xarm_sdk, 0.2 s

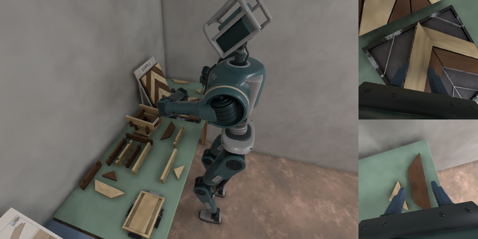R 237 -581 66, -4 -47 -88, -100 6 1, 60. L 392 -229 52, 27 -41 -87, -71 -70 11, 47. Base. Camera 41 801 837, 24 -73 -64, -95 -31 -2
right.set_servo_cartesian([236.5, -581.1, 66.2, 179.4, -28.2, -93.0])
right.set_gripper_position(463)
left.set_servo_cartesian([391.8, -228.9, 52.0, 173.1, -28.3, -42.0])
left.set_gripper_position(363)
base.move(0.0, 0.0, 0.0)

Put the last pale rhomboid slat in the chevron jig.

right.set_servo_cartesian([236.9, -591.7, 52.2, 179.4, -28.2, -93.0])
left.set_servo_cartesian([391.8, -228.8, 42.0, 173.1, -28.4, -42.6])
left.set_gripper_position(302)
base.move(-0.1, 0.1, 0.0)
